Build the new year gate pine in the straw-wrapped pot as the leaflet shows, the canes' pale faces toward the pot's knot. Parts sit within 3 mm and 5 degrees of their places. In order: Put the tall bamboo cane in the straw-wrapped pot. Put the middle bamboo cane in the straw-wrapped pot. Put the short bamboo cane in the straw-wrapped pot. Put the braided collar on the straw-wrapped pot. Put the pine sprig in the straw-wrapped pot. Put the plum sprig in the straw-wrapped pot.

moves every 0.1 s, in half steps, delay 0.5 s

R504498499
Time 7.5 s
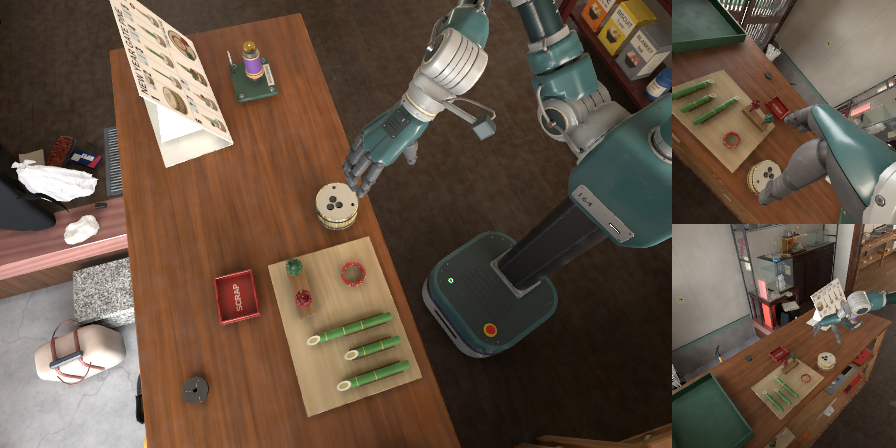C565 R523661348499600500416500445096t515488623i521606624m504606625r487607622l472604602e576611438

hold
Ri501500500r500489501l500498501
Ri502500500m501500500r500458494l502476507
Ri502500500m502500500r502437467l506446496
Rm502500500r503449447l507439468
Rr502476457l505461455
Rl501489465
Rr500500496l500501484
Rr500500498l500501494
R502498500r500501496l501500497
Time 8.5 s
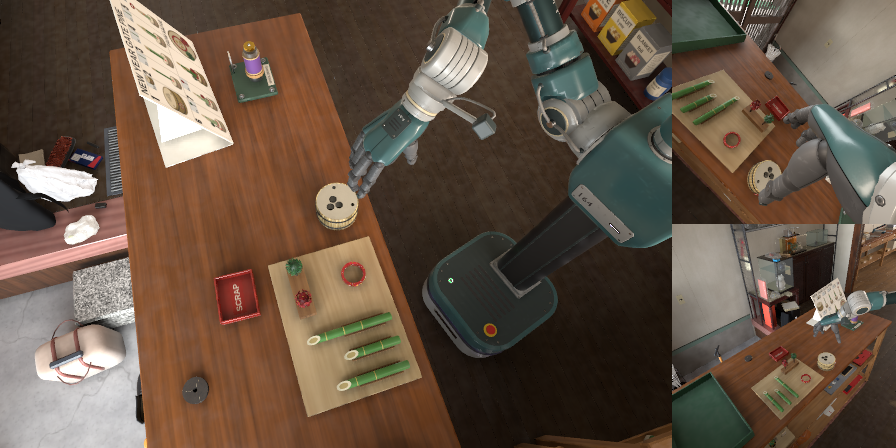C565 R523661348499600500416500445096t515488623i523605624m505606625r488563614l474577609e576611438

R502490500r500501496e498494502
R504480499r500500498e498484502
R504470497r500500499e498474502
R504462497e498468502
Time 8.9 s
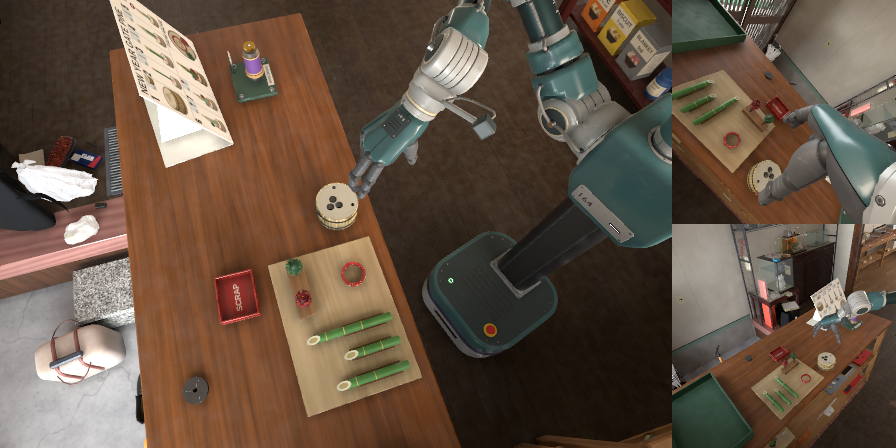C565 R523660348499600500416500445096t515488623i523606624m506606625r490539571l478539562e576611438

R504454499e500462502
R504448499e503460504
R504452499e500462502
R502458500e498464502
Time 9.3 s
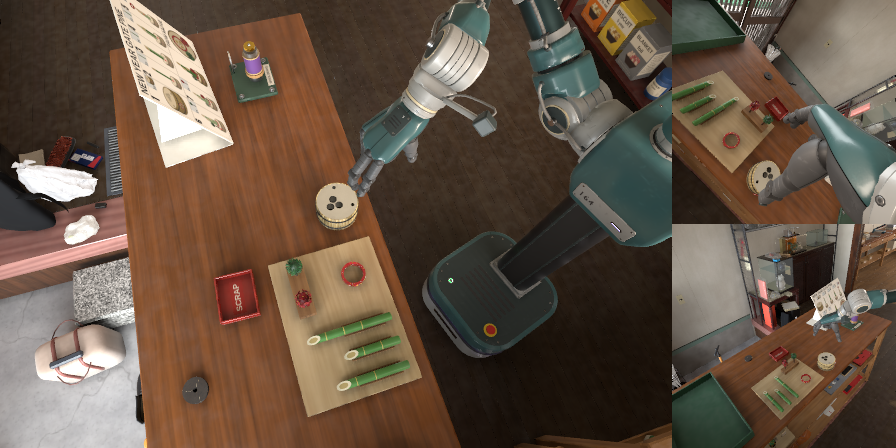C565 R523658348499600500416500445096t515488623i523606624m506606625r490540567l479539560e576609438

R502460500e498464502
R502458500e499464504
R504456499e499462504
R504456499e499460504
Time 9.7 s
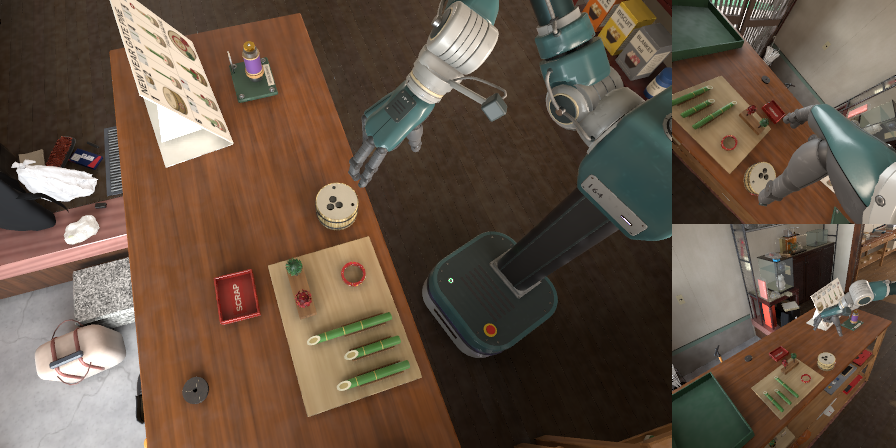C565 R523647348499600500416499445096t515488623i523606624m506606625r490540567l479539560e576598438

R504456499e498460502
R504458499e498462502
R504456499e500462502
R504458499e498462502
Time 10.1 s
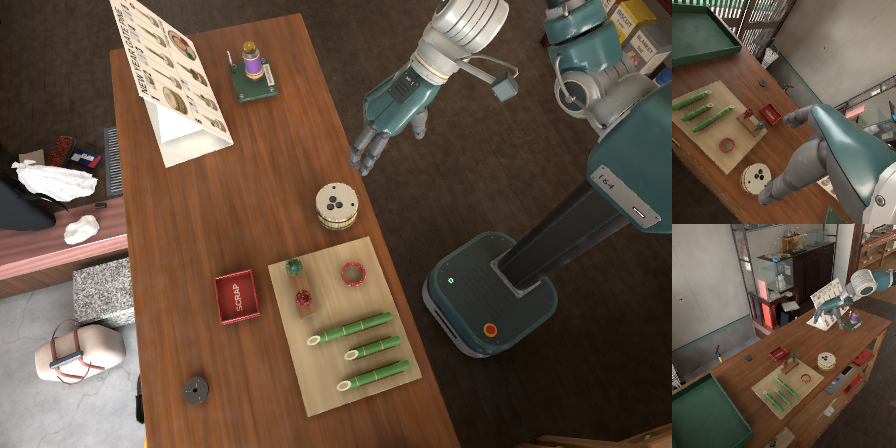C565 R523639348499600500416500445096t515488623i523606624m506606625r490540567l479539560e576589438

R504456497e498462502
R504460497e498464502
R504462499e499466504
R504460499e499464504
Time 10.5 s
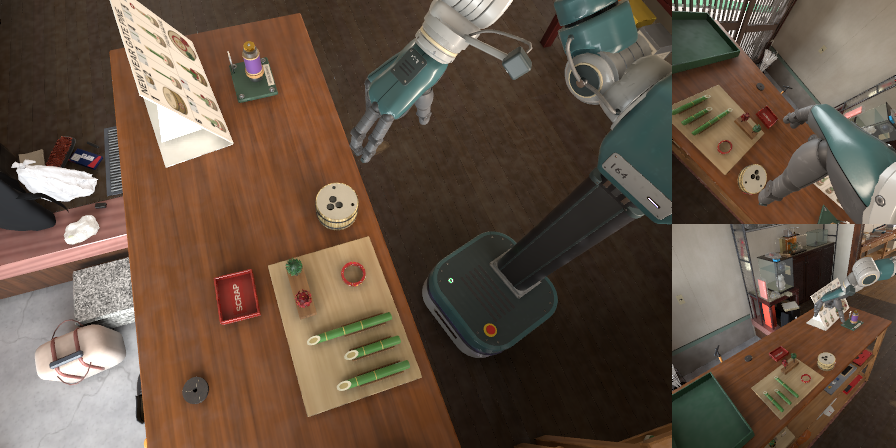C565 R523630348499600500416500445096t515488623i523606624m506606625r490540567l479539560e576582438

R504458499e499462504
R504456499e498460502
R504456499e499460504
R504454499e498460502
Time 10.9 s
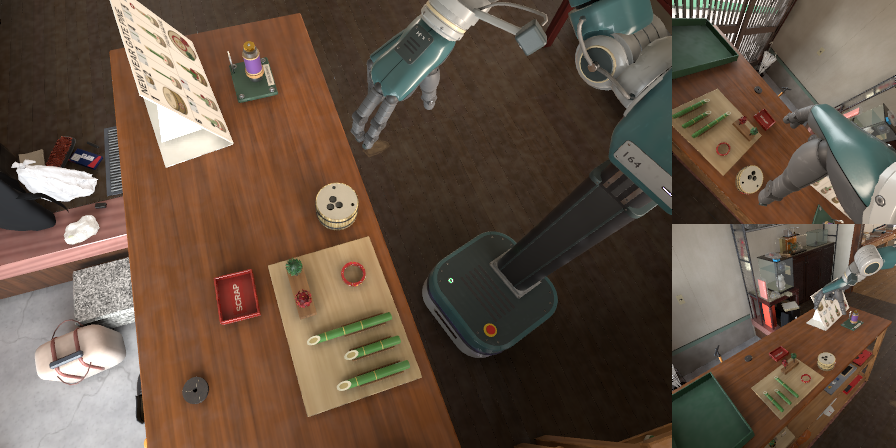C565 R523621348499600500416500445096t515488623i523606624m506606625r490540567l479539560e576571438

R504454499e500460502
R504456499e500462502
R504460499e498464502
R504466497e497466505
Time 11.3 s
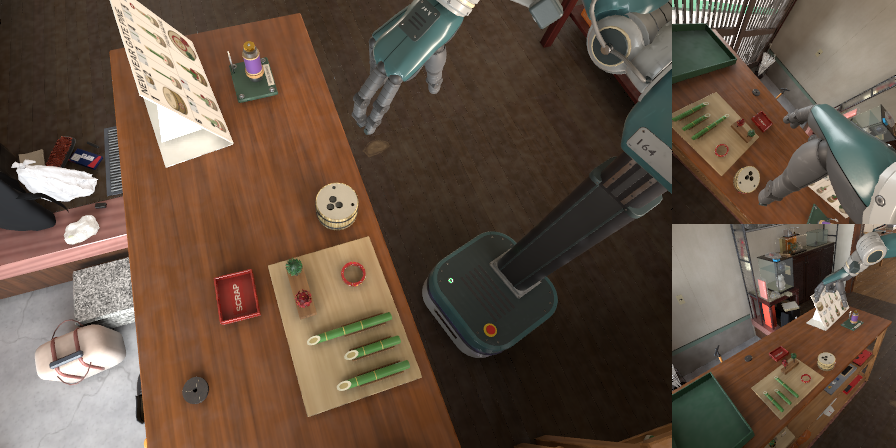C565 R523613348499600500416500445096t515488623i523606624m506606625r490540567l479539560e576564438

R504474497e495472505
R504484499e497484505
hold
hold
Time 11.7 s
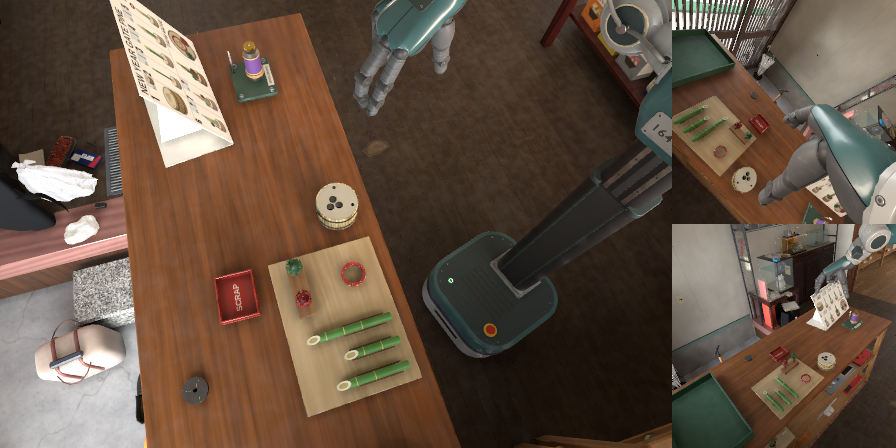C565 R523603348499600500416500445096t515488623i523606624m506606625r490540567l479539560e577554438

hold
B505502498
B515507493
B527514487
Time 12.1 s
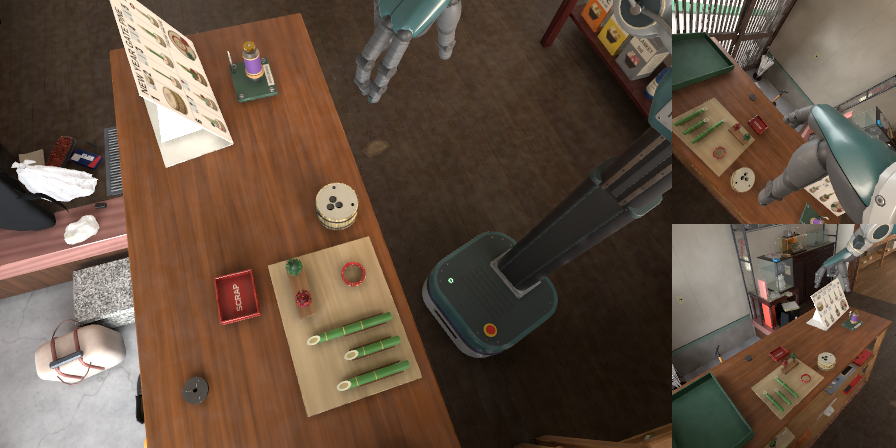C565 R523598348499600500416500445096t515488623i523606624m506606625r490540567l479539560e576548438

B537519483
B542520481
B540519482
B531515485
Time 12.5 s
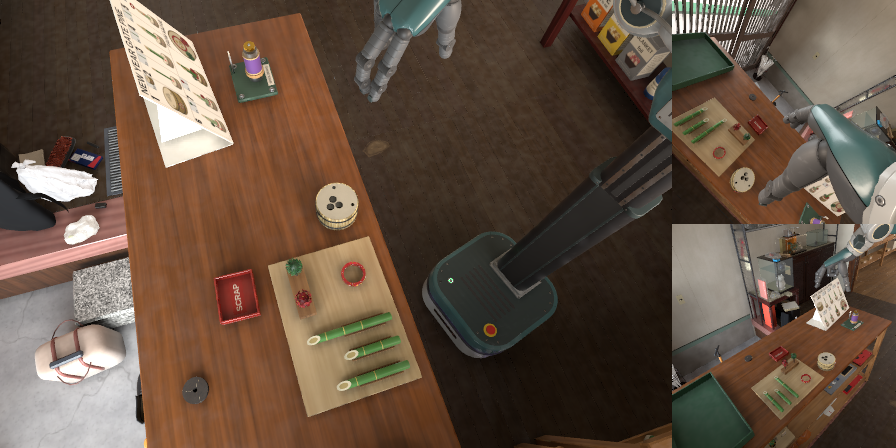C565 R523598348499600500416499446096t515488623i523606624m506606625r490540567l479539560e576548438

B519509491
hold
hold
R506498501
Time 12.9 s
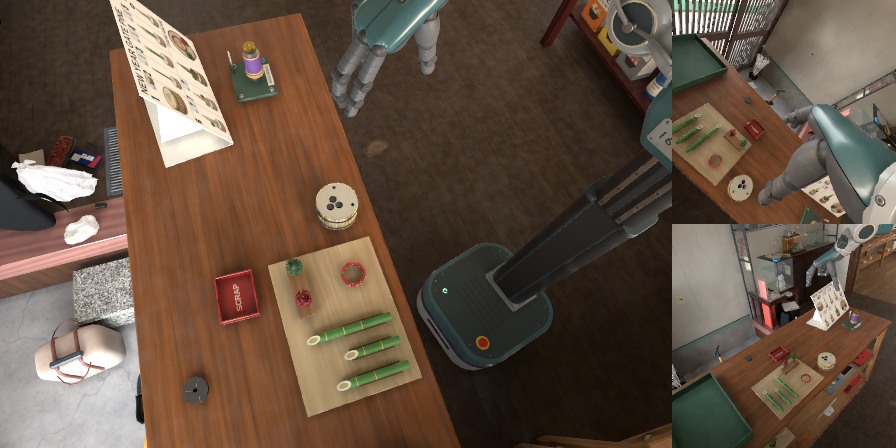C565 R515597340499600500414499450096t515488623i523606624m506606625r490540567l479539560e571547427

hold
hold
hold
hold
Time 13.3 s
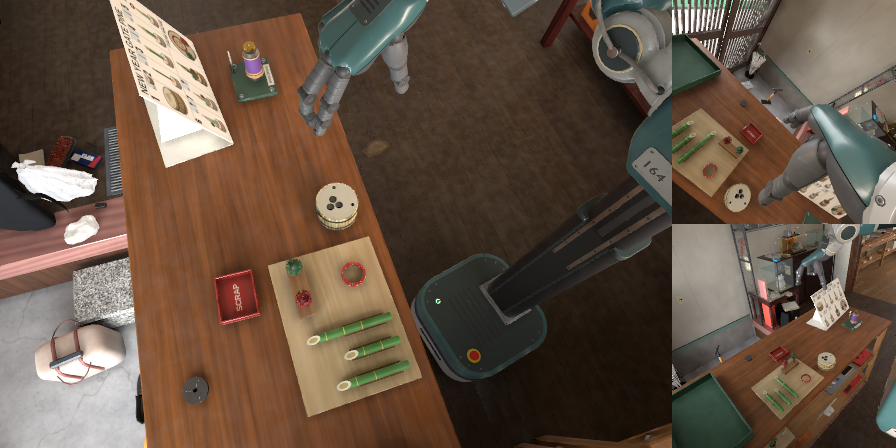C565 R508598335499600500412500452096t515488623i523606624m506606625r490540567l479539560e568549422

hold
hold
hold
hold
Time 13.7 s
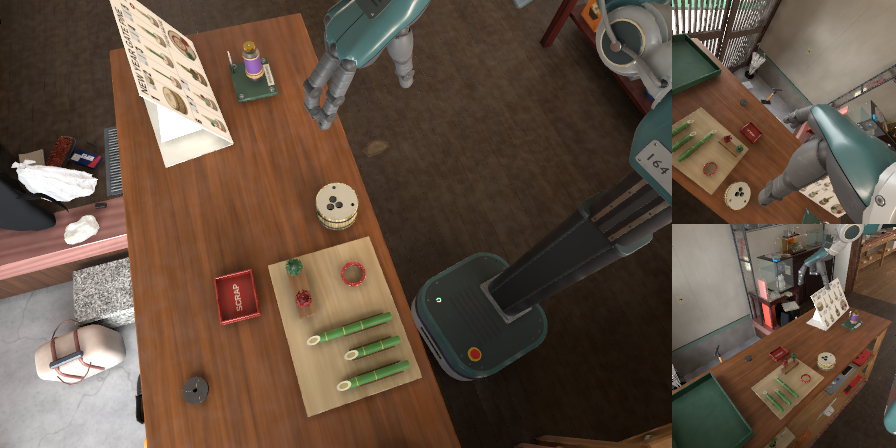C565 R509598336499600500412500452096t515488623i523606624m506606625r490540567l479539560e568547421

R500498498
R496498499497500505500
R488498500495500507500
R482496501493502509500
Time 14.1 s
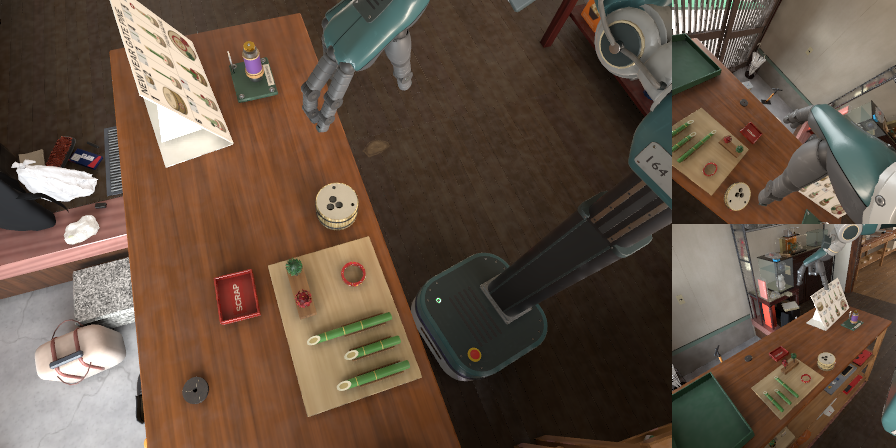C565 R508598336499600500412500452096t515488623i523606624m506606625r490540567l479539560e568548421

R474494500490502512500
R468494501486502516500
R462492502485500519500
R460492502485500521500
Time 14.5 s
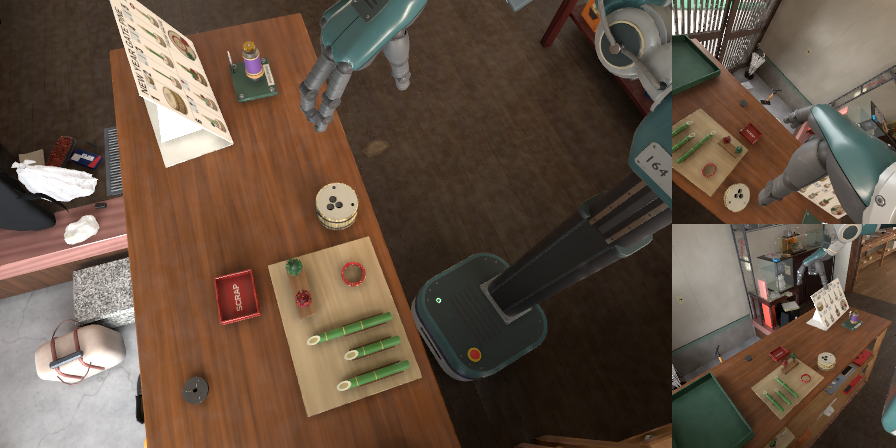C565 R507597336498600499412498452096t515488623i523606624m506606625r490540567l479539560e568548422

R458490501483500523500
R458488501480498526500
R458490501480494528500e494548527
R460490500478492528500e494550525
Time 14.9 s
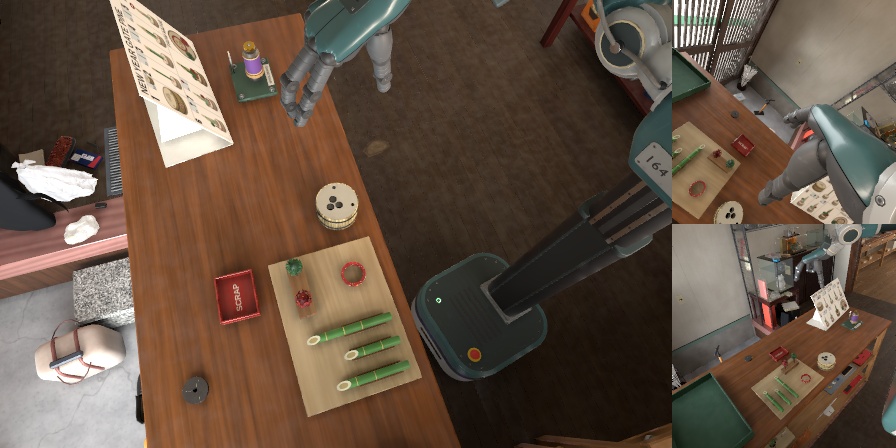C565 R500596336488599491413485454096t515488623i523606624m506606625r490540567l479539560e567553425

R465490498478490528500e494554525
R471494497479488530500e492562524
R479496493480486530500e492566524
R486500490480482530500e494570523
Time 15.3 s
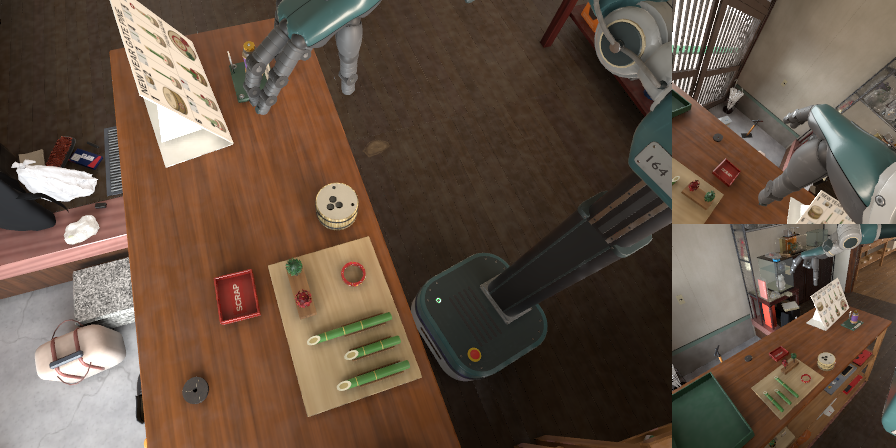C565 R489594336472593478418464456096t515488623i523606624m506606625r490540567l479539560e565561429

R492506489482478529500e495572521
R500512488484476529500e495576517
R504518487486476527500e494578513
R506528489488476524500e493580507
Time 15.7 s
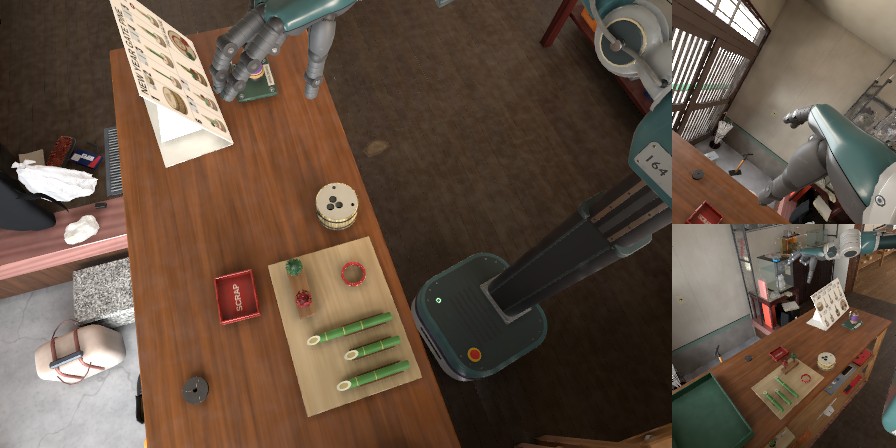C565 R480592335456581461432441457096t515488623i523606624m506606625r490540567l479539560e564572434

R506538489492474524500
R506548487495474521500
R504560487499476518500e488586488
R502572486505478515500e489590484
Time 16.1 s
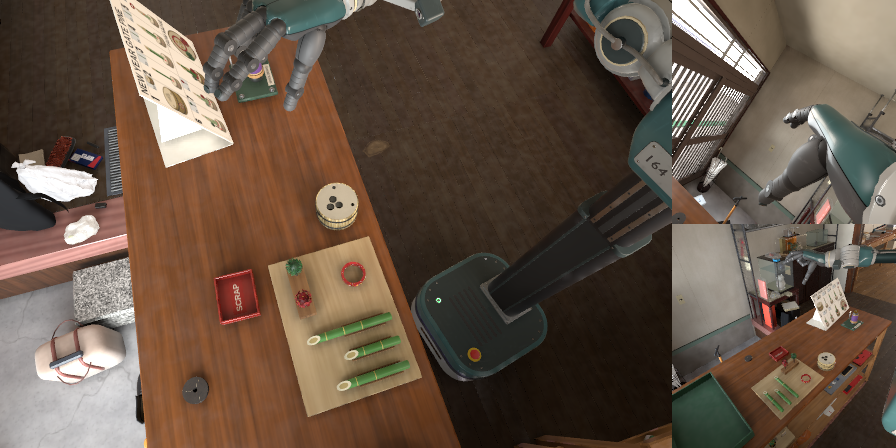C565 R478593333449567446450426455096t515488623i523606624m506606625r490540567l479539560e563584437

R499588482508480511500e488588478
R500596476511480508500e485582470
R505606467517478505500e484580464
R510614460521478503500e483578456
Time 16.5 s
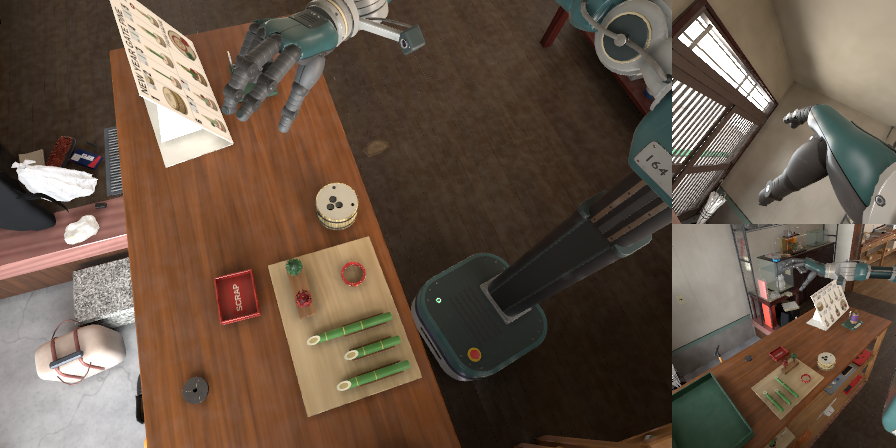C565 R479601330450554432473416453096t515488623i523606624m506606625r490540567l479539560e561601437

R513622455524478500500e482572452
R519624452526478500500e481564448
R524626449530476497500e483560444
R528624447532476495500e482556440
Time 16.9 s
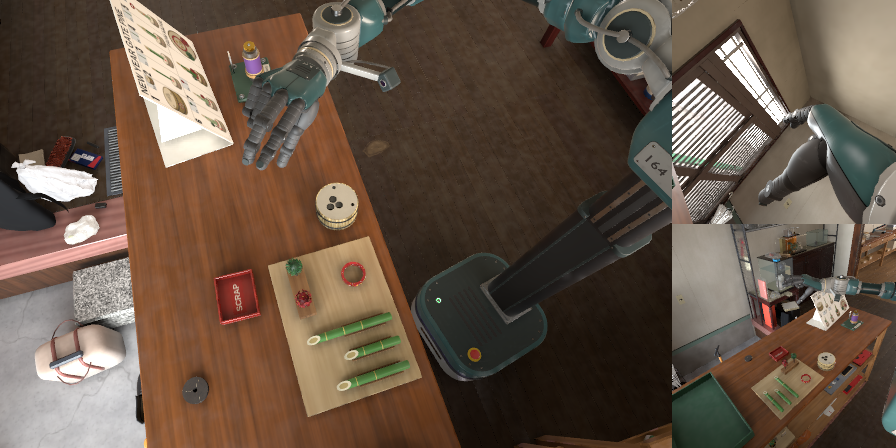C565 R479619326457553427488417446096t515488623i523606624m506606625r490540567l479539560e558619432

R532620446534478495500e482550438
R534612450536480496500e484544440
R533606456536480496500e484536440
R534598460536482496500e484532440
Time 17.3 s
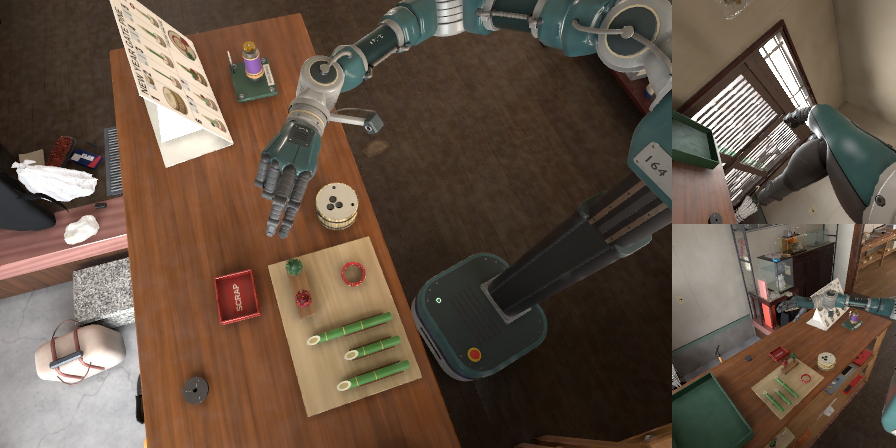C565 R482646317469565431499427432096t515488623i523606624m506606625r490540567l479539560e554635422

R532588462534484498500e486526441
R529578467534486498500e487522443
R526568473532486499500e487518447
R525558478531488501500e490516451
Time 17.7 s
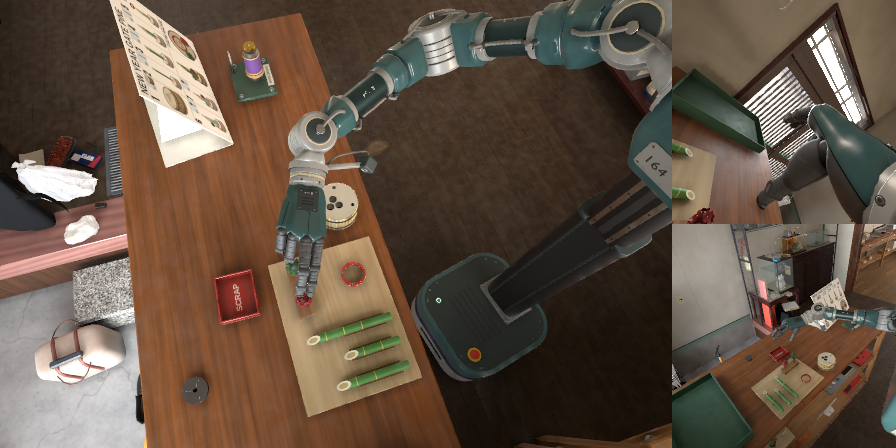C565 R488673306482582445510446416096t515488623i523606624m506606625r490540567l479539560e550646409

R521550480527490502500e493512455
R517542483524492500500e493508459
R514532488520494501500e492506465
R513524490517496503500e496506472
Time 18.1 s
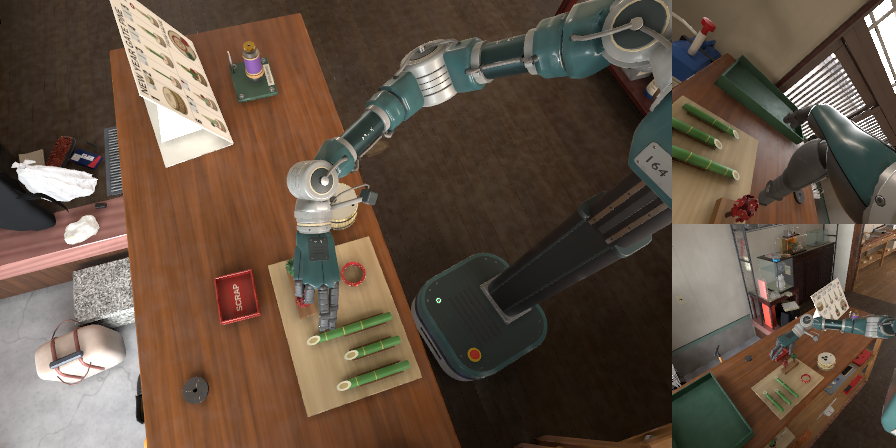C565 R494694299490594466520469407096t515488623i523606624m506606625r490540567l479539560e548652396

R511518492515496504500e496504478
R507512495511496502500
R506508497506498501500
hold
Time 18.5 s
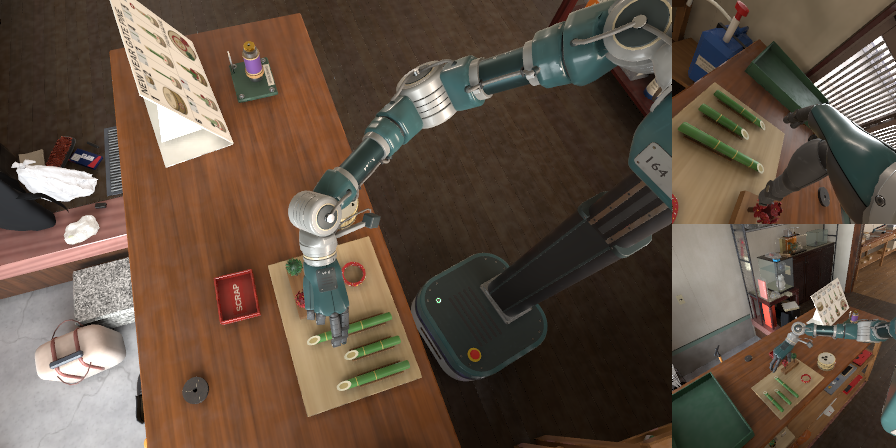C565 R499706296492599487528490404096t515488623i523606624m506606625r490540567l479539560e546655385

hold
hold
hold
R504498497
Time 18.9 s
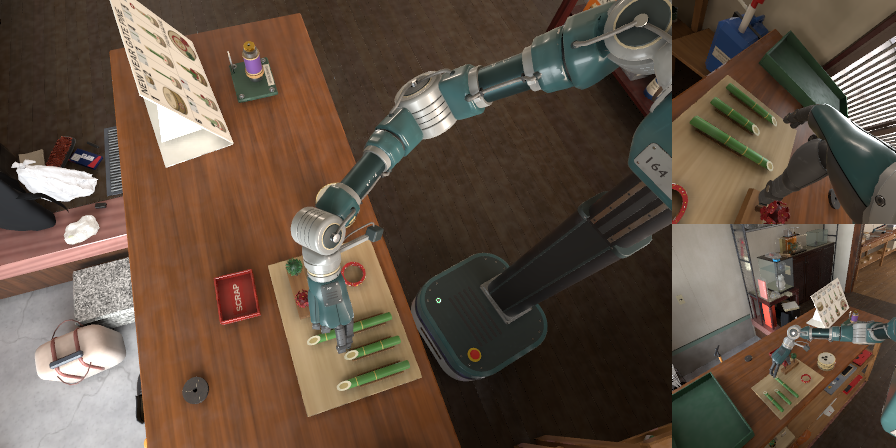C565 R500710295491599496531499405096t515488623i523606624m506606625r490540567l479539560e545656382

R506498497
hold
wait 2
R503538495t500504501i500493501m500496500
R507574491t500509501i500487501m500491500
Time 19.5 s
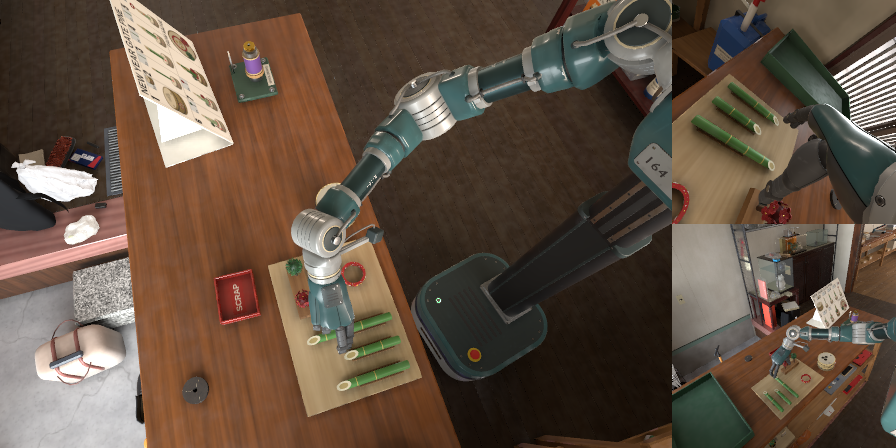C565 R500711294491600497530500405096t515488623i523606624m506606625r490540567l479539560e545656382

R508582489502498500500t500511501i501486501m500488500
R505562491t500513500i501488500m500488500
R505538495t500512500i500489500m500488500
R504516497t500513500i500489500m500488500
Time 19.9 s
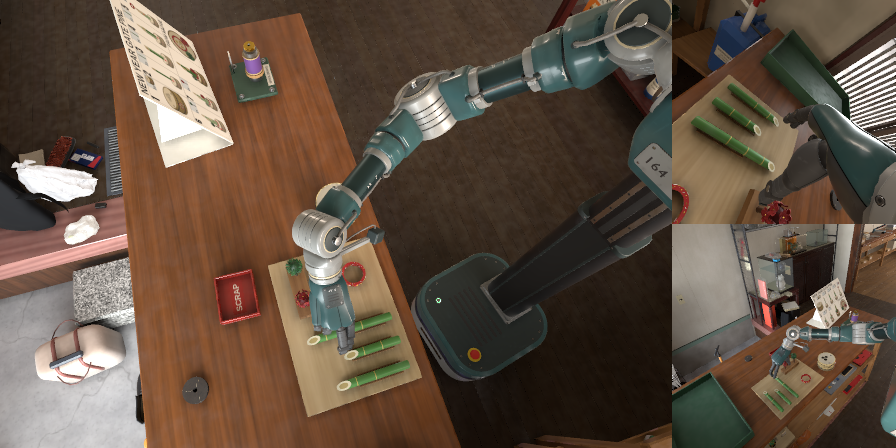C565 R500713294490599497530500405096t515489623i523604625m506606625r490540567l479539560e545657381

Rt500514500i500489500m500488500
Rt500512500i500488500m500488500
Rt500510500i500495500m500488500
Rt500503500i500495500m500495500
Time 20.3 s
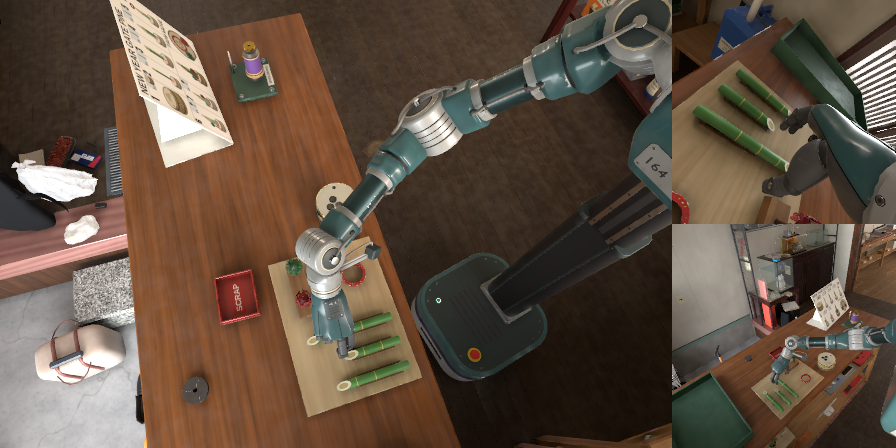C565 R501727292491600498531500405073t515502624i524588626m506592625r490540567l479539560e547660375

Rt500502500m500495500
Rt500503500
Rt500502499i500498499r500501499l500500499
R504502499t500501500i500499500
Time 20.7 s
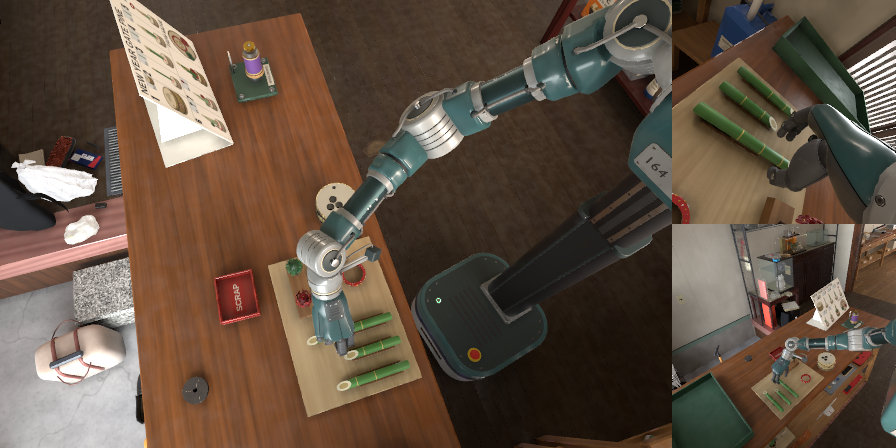C565 R501728292491600497531500405043t515517624i524574626m506577625r490540567l479539560e548660374

R504516499t500502500i500499500m500499500r500500499
R506530499t500506499i500497500m500497499r500500498l500500499
R506532499t500501500i500499500m500499500r500499500l500500501
R504528499t500501500i500498500m500498500r500500501l500500501
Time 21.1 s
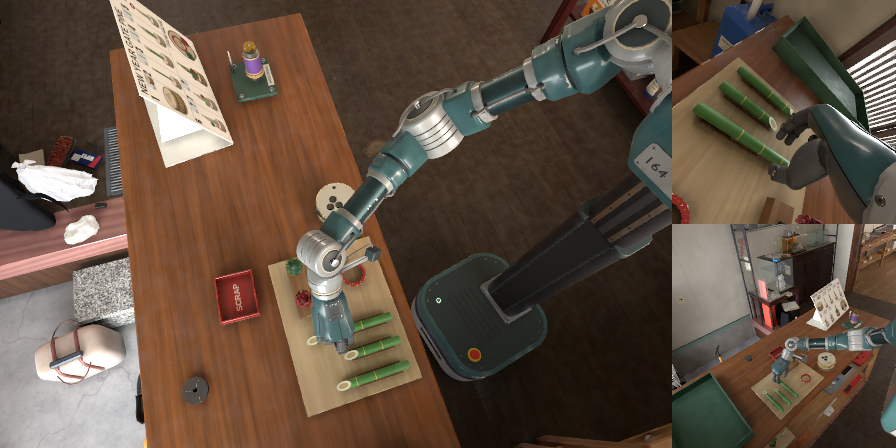C565 R501728292491600497531500405034t515521624i524571626m506571625r490540567l479539560e548660374

R504518499m501500500r500500501
R504510499498500500500t500506499i499497499m500497499r500501499l501500499
Rt500500501i500499500m501500500r500501500l501500500
R502500500t500504499i500497499m500497499r500500499l500500499
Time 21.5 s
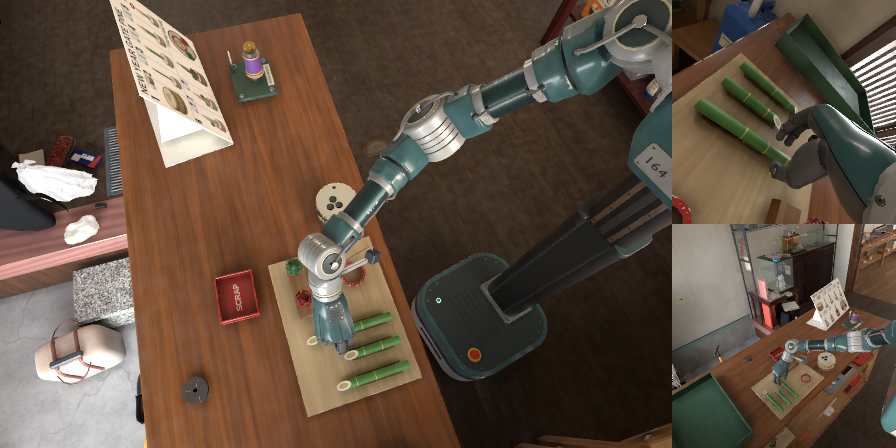C565 R501732292491600497531500405028t515525624i524568625m506568625r490540565l479539559e548661373

Rt500499501i500501501m500500501r500500501l500500501
Rt500504500i500496500m500496500
hold
Rt500504500i500495500m500495500
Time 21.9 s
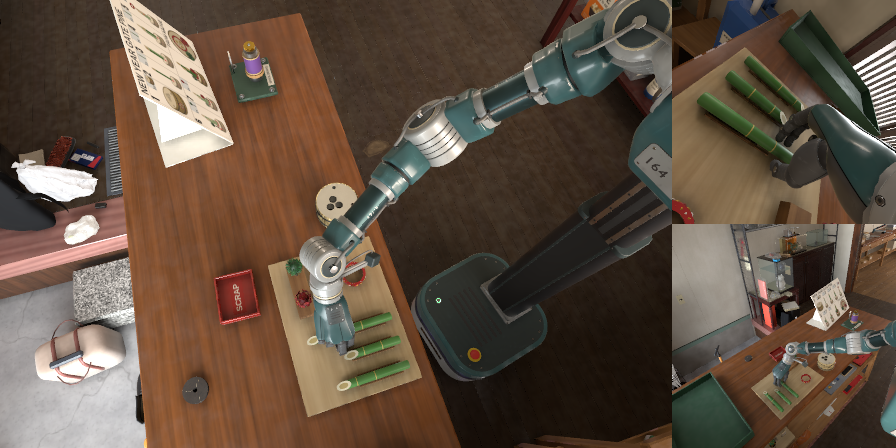C565 R501736292491600497531500405024t515528624i523566625m506567625r490540565l479539559e550662371

Rt500504500i500496500m500496500
Ri500496500m500496500
Rt499500500i500499500m499500500
Rt500506498i499497499m499498499r500500499l500500499
Rt501513496i499495498m499495498r500500497l501500497
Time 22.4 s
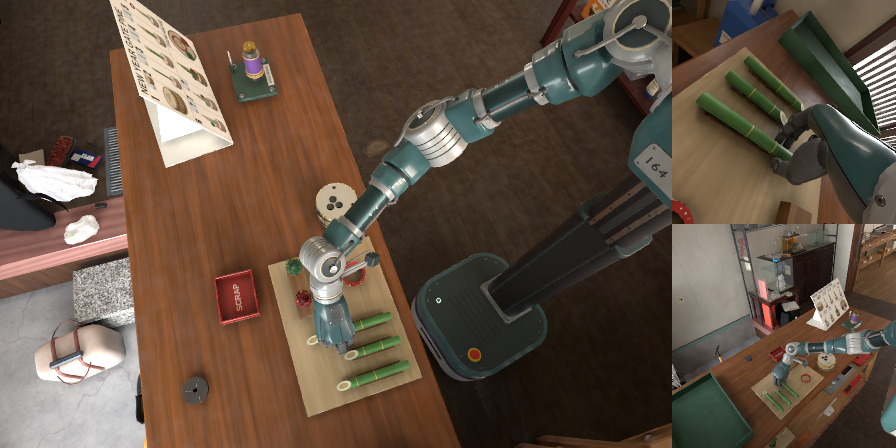C565 R501736292491600497531500405018t515530624i524563625m507563625r490540566l479539560e549662371

Rt502516495i499493497m500493497
Rr500500497l501501497
Ri499492497m500493497r500500497l501500497
Ri499492498r500500497
Rr500500497l500500498
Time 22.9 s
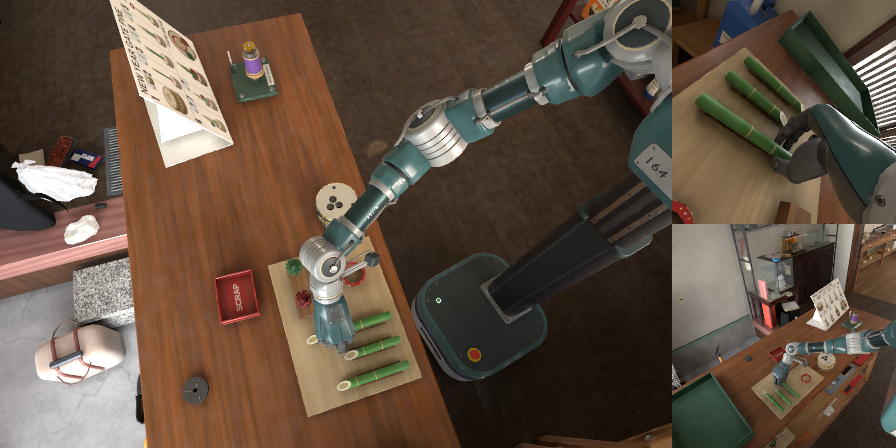C565 R501736292491600497531500405015t515531624i524561626m506561625r490540566l479539560e549662371

hold
Rr500501497l500500498
R502492500
R502478500r500501498l500501498
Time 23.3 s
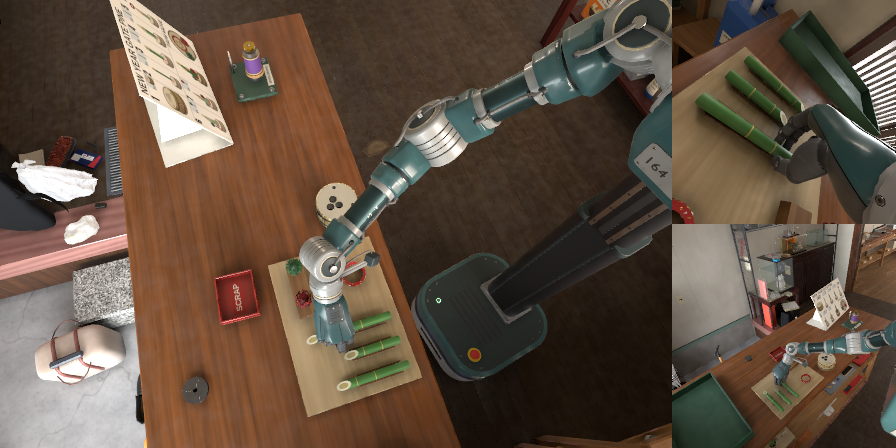C565 R501736292491600497531500405013t515533624i524560625m506560625r490540562l479539556e549662371

R505466507497498507500
R509458521489494520500r499501498
R511454533482494529500
R512450539481492531500r500501499l500501499
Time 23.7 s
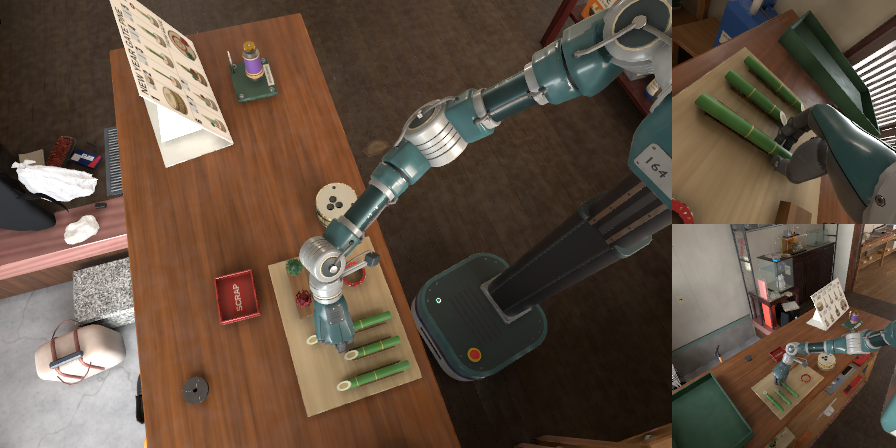C565 R501736292491600497531500405013t515532624i524560625m506560625r490541559l479539553e549662371

R513450540480492530500
R509452543480492530500
R508454547481492531500
R506454552481494531500
